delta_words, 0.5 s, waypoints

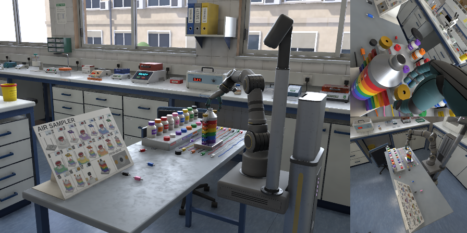R 228 406 1841, 1 100 0, -100 1 -4, 37, tips 12 15 105, 18 64 106, 3 64 106. Base. Camera 606, 0 24 97, 100 -1 0

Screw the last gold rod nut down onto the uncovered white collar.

R right 2 down 5 away 1 ccw 39 open 1t500499500i500501500m500500500 B500500500
